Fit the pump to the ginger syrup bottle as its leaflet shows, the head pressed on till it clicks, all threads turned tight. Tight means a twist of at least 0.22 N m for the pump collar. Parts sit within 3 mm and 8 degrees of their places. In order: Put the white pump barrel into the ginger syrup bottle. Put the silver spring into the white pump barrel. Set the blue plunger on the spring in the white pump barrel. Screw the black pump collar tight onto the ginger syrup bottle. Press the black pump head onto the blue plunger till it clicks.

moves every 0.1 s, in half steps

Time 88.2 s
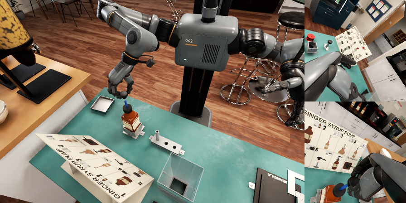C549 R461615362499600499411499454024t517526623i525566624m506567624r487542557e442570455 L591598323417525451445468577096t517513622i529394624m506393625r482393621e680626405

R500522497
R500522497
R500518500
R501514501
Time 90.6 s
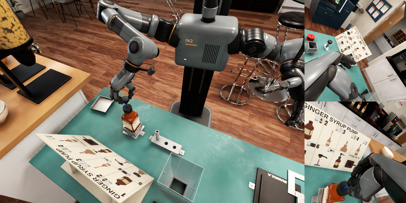C549 R461623361499600499411499455024t517525623i525565624m506567624r487542557e441571453 L591598323417525451445468577096t517513622i529394623m506393625r482393621e680626405

R500494500501502501500
R499492501
R499492501501500501500
hold
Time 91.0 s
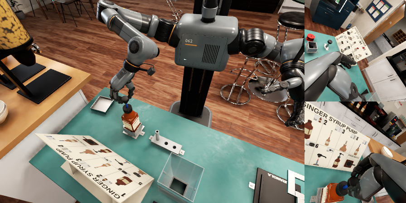C549 R461622361498600500410499456024t517525623i525566624m506567625r487542557e441570453 L590598323417525451445468577096t517513622i529394624m506393625r482393621e680626405

hold
R500496500t501514496i499493498m500493497
Rt500505499i500498499m500498499
R501498501t500499500i500501500m500501500
Rt500499500i500501500m500501500
R501500501t500498500i500502500m500502500
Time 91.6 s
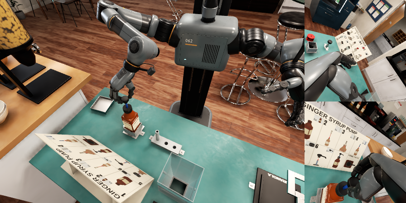C549 R461622361498600500410498456028t517523624i525567624m506568625r487542557e441570453 L591598323417525451445468577096t517513622i529394624m506393625r482393621e680626405

Rt500498500i500502500m500502500
Rt500495500i501506500m500506500r500499501
R500500500t500490500i501511500m500511500r500499505
R500494500t500487500i501515500m500514500
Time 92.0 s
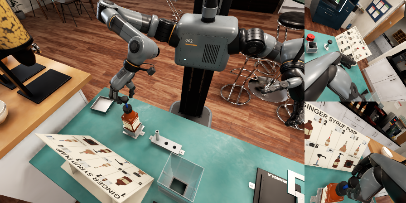C549 R461622361498600500410498456038t516519624i526573624m506574625r487541558e441570453 L591598323417525451445468577096t517513622i529394624m506393625r482393621e680626405

R500486500r500499506
R499478501i501507500r500499505
R499474501r500499504
R500466500r500500503
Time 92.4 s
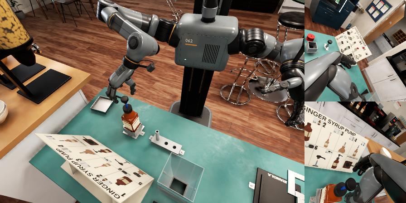C549 R461618361498600500410498456059t516509623i527584624m506584625r487540565e442570453 L591598323417525451445468577096t517513622i529394624m506393625r482393621e680626405

R501456501499500501500
R507448513493500504500
R512448524487500507500
R515462530486502508500
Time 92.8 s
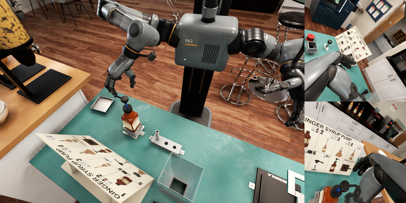C549 R462608364496600495411494456060t516509623i527585624m506585625r487540567e442568457 L591598323417525451445468577096t517513622i529394624m506393625r482393621e680626405

R513478529486500508500
R512490524487500507500
R508494517493500504500e491522511
R504498507497500503500e490524498
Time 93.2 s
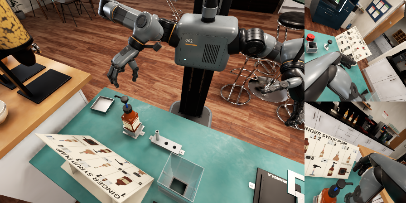C549 R465604369490598486411485457060t516509623i527585624m506585625r487540567e441571462 L591598323417525451445468577096t517513622i529394624m506393625r482393621e680626405

R499502501
hold
hold
hold
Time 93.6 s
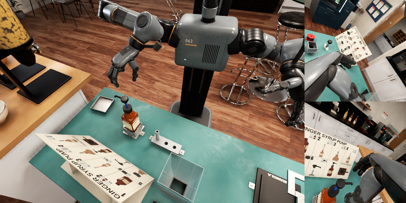C549 R464604369490598486411485457060t516509623i527585624m506585625r487540567e441572462 L591598323417525451445468577096t517513622i529394623m506393625r482393621e680626404

hold
hold
hold
hold
